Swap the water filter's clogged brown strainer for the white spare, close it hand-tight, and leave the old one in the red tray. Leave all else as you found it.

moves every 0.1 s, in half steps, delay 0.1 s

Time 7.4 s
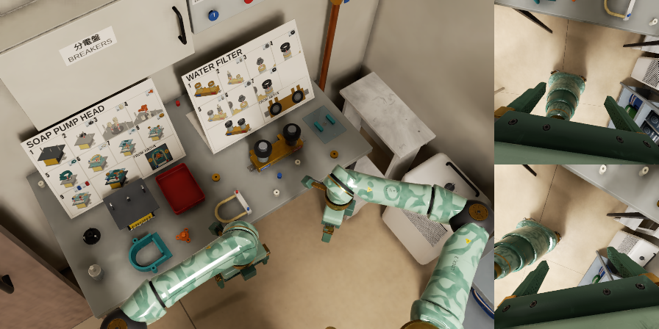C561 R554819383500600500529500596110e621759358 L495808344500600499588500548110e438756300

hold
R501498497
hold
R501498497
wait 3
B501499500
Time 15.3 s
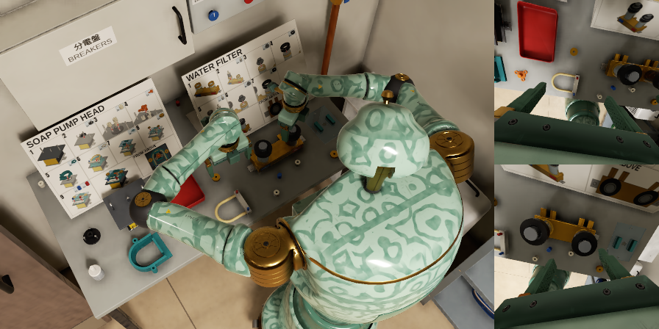C561 R531837467500600500548500588080e604789467 L485828430500600499588500548110e441772372

R501506506500500500496
R504516514
R503530521
R503540524
R503546517
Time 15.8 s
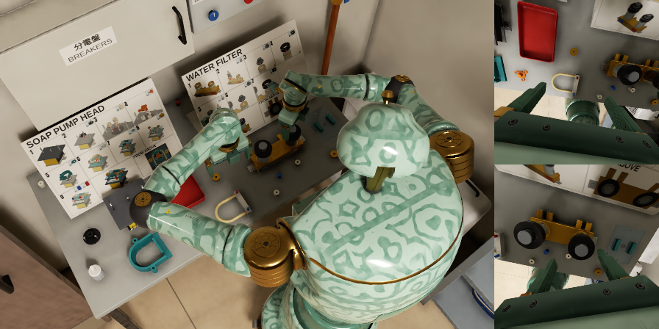C561 R532840470500600500548500588076e604791467 L485828430500600499588500548110e441772372

R502546508
R501538502
R501526502
R500512500
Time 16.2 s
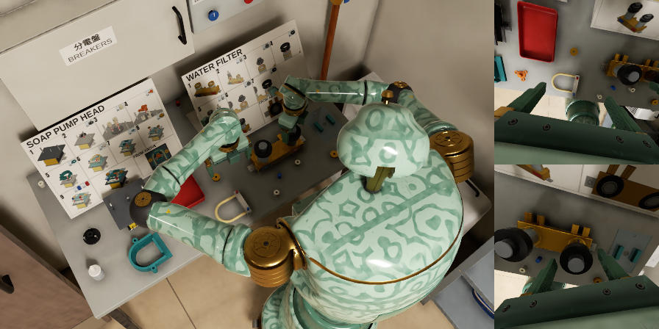C561 R532850473500600499548500588076e604795464 L485828430500600499588500548110e441772372

hold
hold
R502498499500500500460
R502498499500500500460
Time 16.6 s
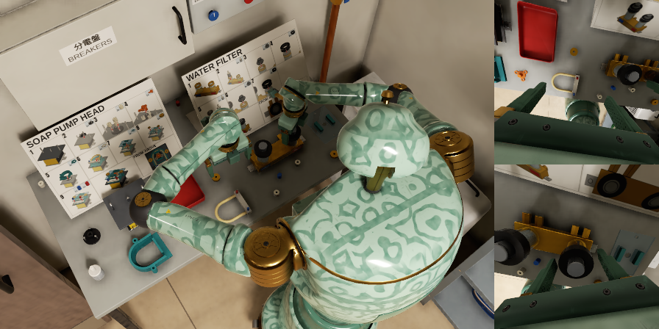C561 R532851473500600500548500588076e604796464 L485828430500600499588500548110e441772372

R500498500500500500460
R501498502500502500490
R501498502503502501490
R501498502502500499490
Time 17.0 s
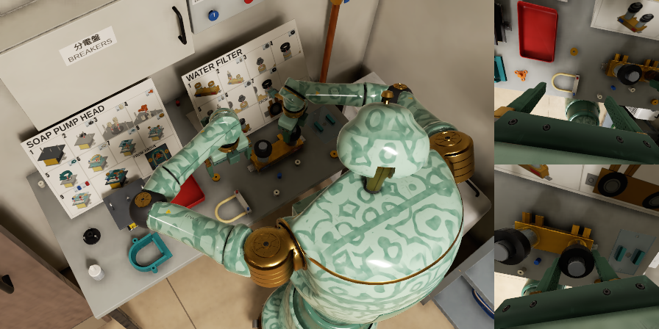C561 R532851472500600500549500587057e604796464 L485828430500600499588500548110e441772372

R501498502500500500500
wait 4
R501498502501456502500
R501498502501410502500
R499498503499390503500
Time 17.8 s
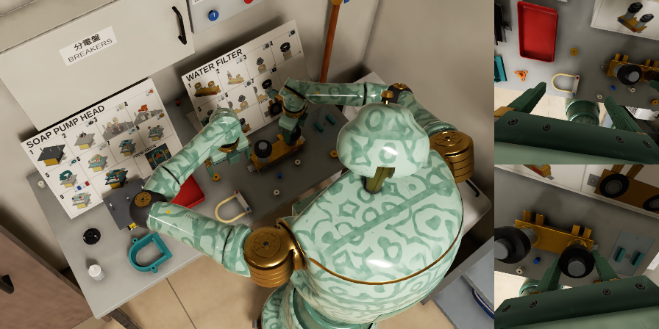C561 R532851472500600500538500592057e604795464 L485828430500600499588500548110e441772372

R499498503499390503500e500460519
R500498504499388503500
R500498504499388503500
R500496504499388503500
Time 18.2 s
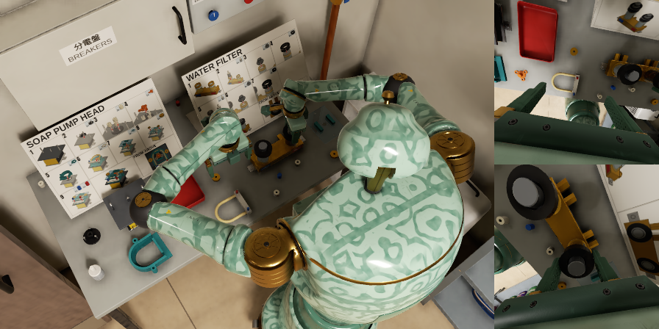C561 R532851472500600500460500591057e604788468 L485828430500600499588500548110e441772372

R500496504499390503500
R499496505499390503500
R499496505499388503500
R499496505501390502500
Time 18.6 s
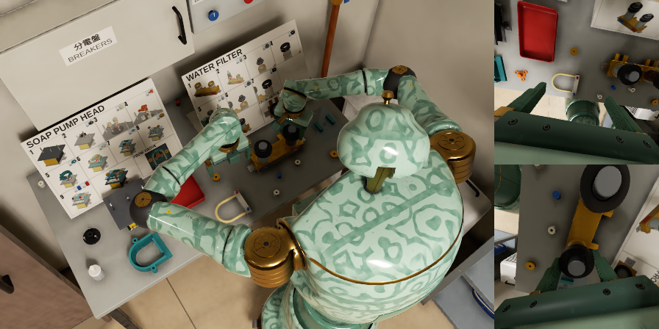C561 R532851472500600500406500533057e603782470 L485828430500600499588500548110e441772372

R499496505502388503500
R497496507500388504500
R496496505500388504500
R496496505500388504500
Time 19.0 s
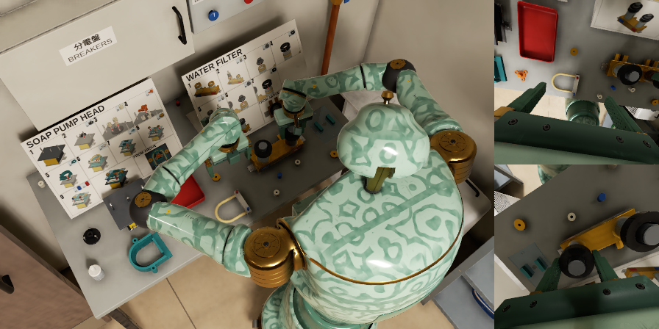C561 R533851472502600499411501455057e601777471 L485828430500600499588500548110e441772372

R496496505499388505500e500486504
R496496505497388507500
R496496505497388507500
R495494503497388507500
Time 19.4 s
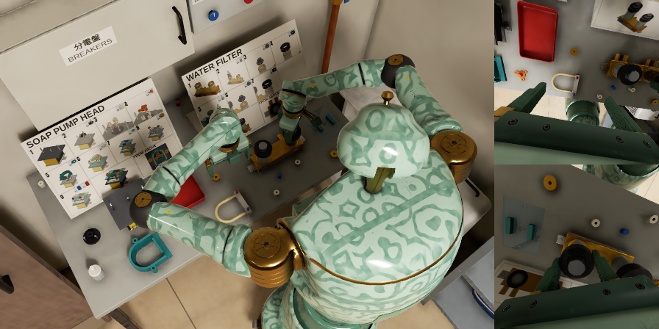C561 R533851472502600501471501404057e600773472 L485828430500600499588500548110e441772372

R495494503496390505500
R495494503498388504500
R495494503497390502500
R495494503497388502500
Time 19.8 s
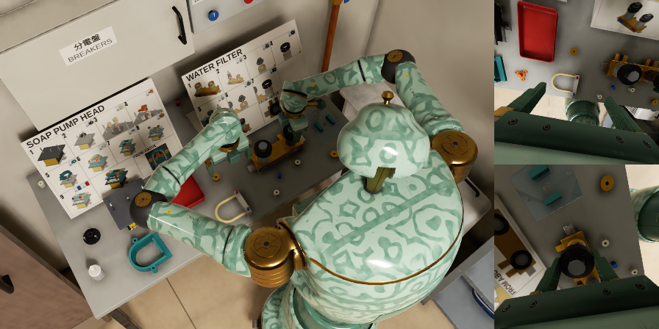C561 R533851472501600501550501413057e599769473 L485828430500600499588500548110e441772372

R495494503497388502500
R495494503498390501500
R495494503498390501500
R495494503499386503500
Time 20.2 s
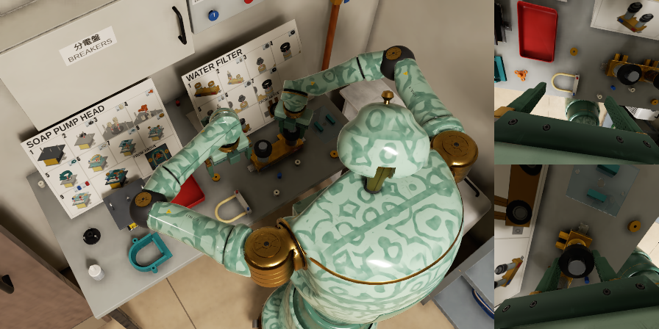C561 R533851472500600500597500476057e598765473 L485828430500600499588500548110e441772372

R495494503501390502500
R495494503501388502500
R494494501499394503500
R495494503499420503500
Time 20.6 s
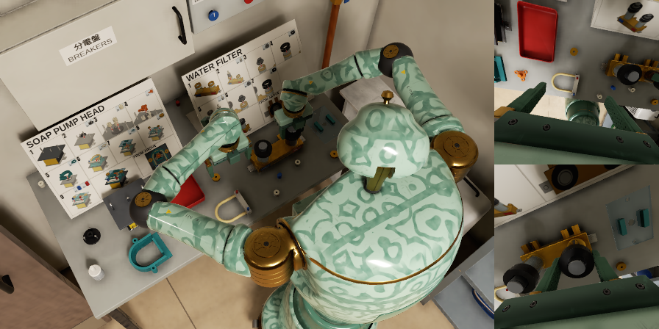C561 R533851472501600500584499554057e596762472 L485828430500600499588500548110e441772372

R495494503500448504500
R495494503500462504500
R495494503499464503500
R494494501499464503500
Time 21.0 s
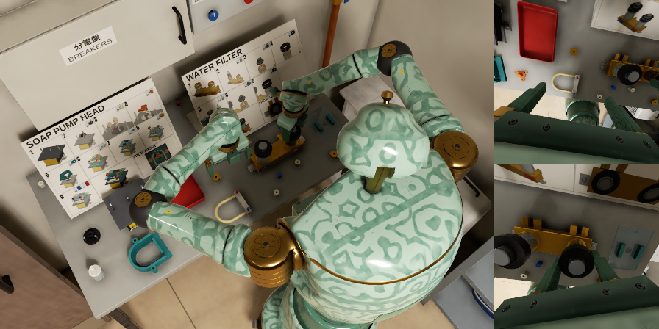C561 R533851472501600500552499585057e595760472 L485828430500600499588500548110e441772372

R492494498498466504500e470450490
R492492502500476504500e455428483
R493492504e471452487
Re495480496
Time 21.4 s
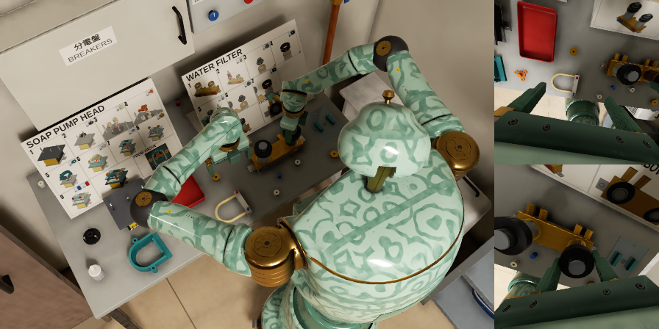C561 R533851472501600500532499595057e589753470 L485828430500600499588500548110e441772372

hold
R500500500500500500500
hold
hold
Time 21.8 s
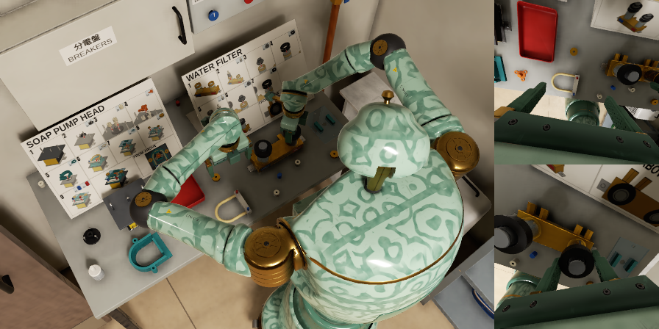C561 R533851472501600500531499595057e588751470 L485828430500600499588500548110e441772372

hold
hold
R500500500
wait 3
R500500500500500500516
hold
hold
